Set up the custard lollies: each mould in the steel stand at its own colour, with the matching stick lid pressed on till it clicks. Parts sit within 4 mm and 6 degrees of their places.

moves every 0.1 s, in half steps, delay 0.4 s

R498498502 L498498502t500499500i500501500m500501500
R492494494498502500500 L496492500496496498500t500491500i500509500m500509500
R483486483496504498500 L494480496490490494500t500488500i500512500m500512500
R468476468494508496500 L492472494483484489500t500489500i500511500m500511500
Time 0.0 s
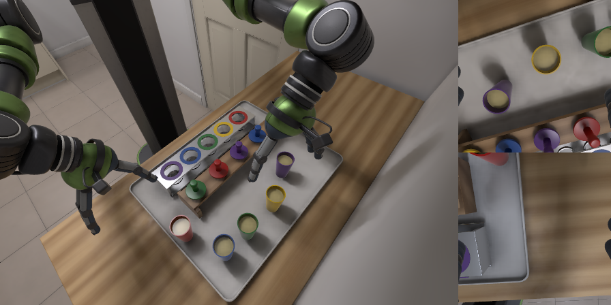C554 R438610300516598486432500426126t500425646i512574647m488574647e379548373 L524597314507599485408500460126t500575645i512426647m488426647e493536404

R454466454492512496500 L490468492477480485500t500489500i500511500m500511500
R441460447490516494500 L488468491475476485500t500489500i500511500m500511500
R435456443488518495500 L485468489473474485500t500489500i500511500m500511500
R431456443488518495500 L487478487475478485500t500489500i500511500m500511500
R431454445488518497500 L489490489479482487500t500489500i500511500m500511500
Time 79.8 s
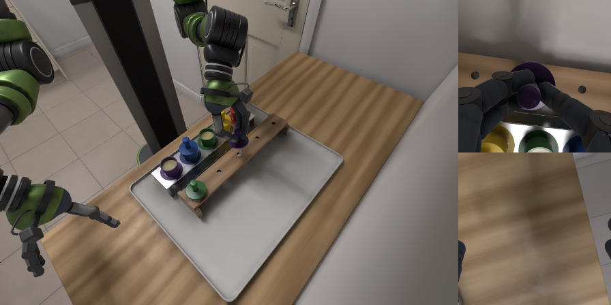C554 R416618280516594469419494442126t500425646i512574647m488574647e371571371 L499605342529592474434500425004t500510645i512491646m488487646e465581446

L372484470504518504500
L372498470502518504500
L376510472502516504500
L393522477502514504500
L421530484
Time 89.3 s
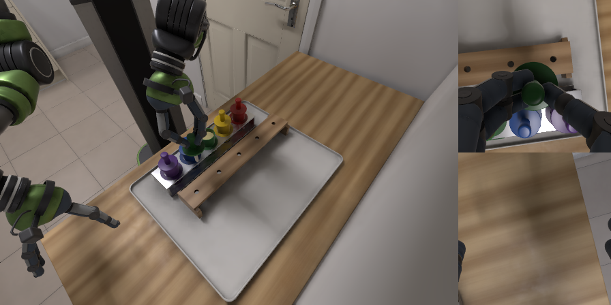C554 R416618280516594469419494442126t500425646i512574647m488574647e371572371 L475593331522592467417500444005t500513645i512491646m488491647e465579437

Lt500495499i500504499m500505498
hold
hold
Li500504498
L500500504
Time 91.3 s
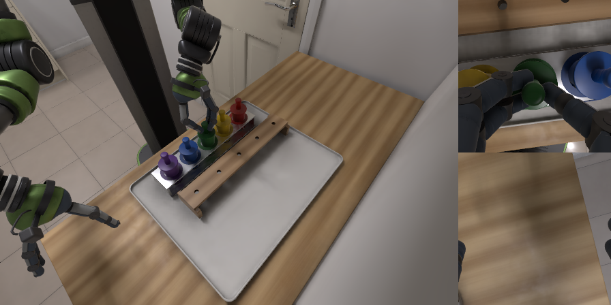C554 R416618280516594469419494442126t500425646i512574647m488574647e371571371 L478613356520594472417501444005t500513645i512490646m488491646e460581463

hold
L500536502
L500526502t500491497
L498516502
L498508502
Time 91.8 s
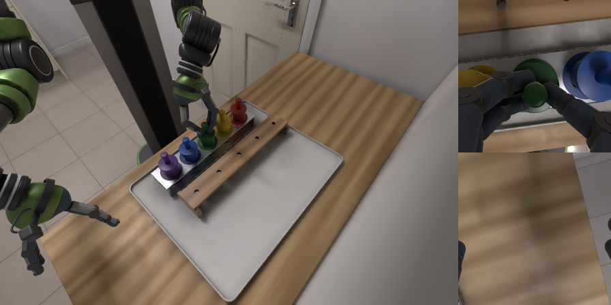C554 R416617281516594468419494442126t500425646i512574647m488574647e371571371 L478614356521593471417501444005t500514645i512492645m488491643e460581463

L498502502
L500502502
hold
hold
hold
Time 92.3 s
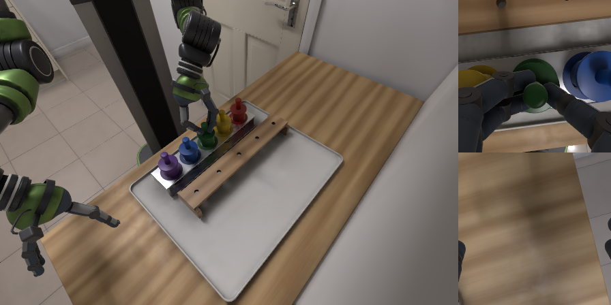C554 R416618280516594469419494442126t500425646i512574647m488574647e371571371 L477614356520594472417501444005t500514645i512492646m488491644e460581463

L498502502t500496499i500503499m500503500
L500500502t500500499i500501500m500501500
L500498502t500501500i500498500m500498500
L500492502t500503500i500497500m500497500
L500476502t500504500i500496500m500495500
L498460502t500508500i500489500m500489501
L498442502t500515500i500481500m500482501
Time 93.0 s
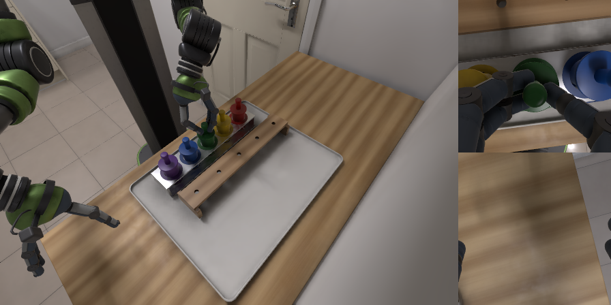C554 R416618280516594469419494442126t500425646i512574647m488574647e371571371 L478614356520594472417501444007t500515645i512491646m488492645e460581463

L498428506t500519500i500478500m500478501
L497412518t500514500m500483501
L496406534
L491414557i500496500m500495500
L489432571
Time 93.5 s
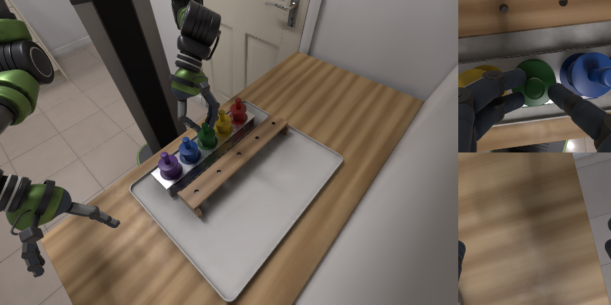C554 R416617280516594469419494442126t500425646i512574647m488574647e371571371 L477609356520594472417501444026t500523645i512480646m488481646e460581462

L487460571
L491484559
L494498536
hold
hold
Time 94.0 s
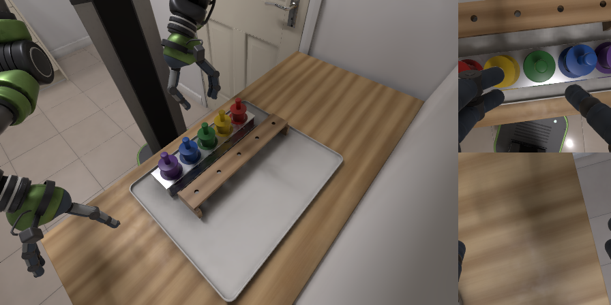C554 R416618280516594469419494442126t500425646i512574647m488574647e371571371 L476590365520594471417501444056t500537645i512464646m488464646e460581464

hold
hold
hold
hold
hold
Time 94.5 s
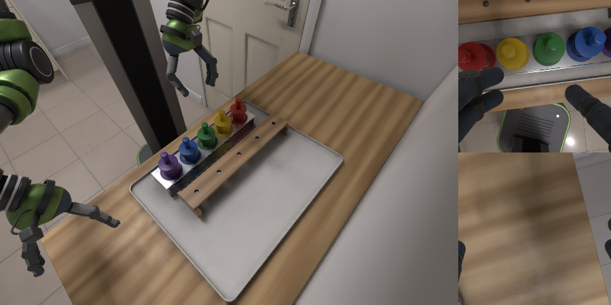C554 R416618280516594469419494442126t500425646i512574647m488574647e371571371 L475590370520594472417501444056t500537645i512464646m488464646e458580468

L500500504
hold
hold
hold
hold
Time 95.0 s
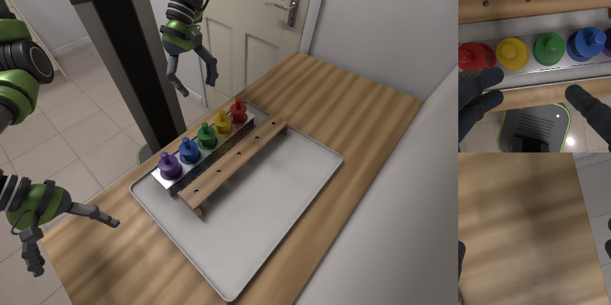C554 R416617280516594469419494442126t500425646i512574647m488574647e371571371 L475590370520594472417501444056t500537645i512464646m488464646e458580468

hold
hold
hold
hold
hold
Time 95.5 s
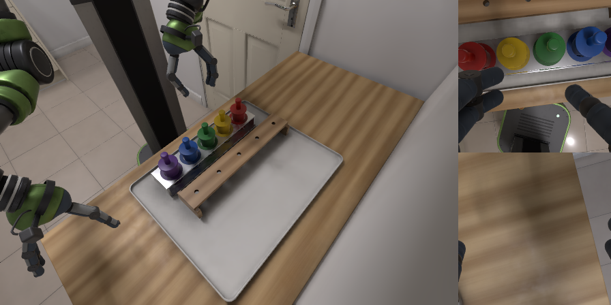C554 R416618280516594469419494442126t500425646i512574647m488574647e371571371 L475590371520594472417501444056t500537645i512464646m488464646e458580468

done
